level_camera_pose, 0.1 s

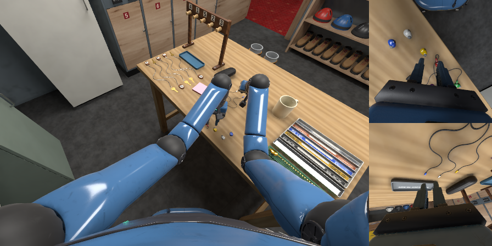R 327 622 629, 13 79 60, -95 -8 31, 17. L 135 646 449, -2 100 -9, -98 0 22, 33. Camera 686, 0 83 56, 100 0 0
R582656407513579560405492531017 L534662362498600491402500522033

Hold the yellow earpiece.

L537661360495600492412500547033
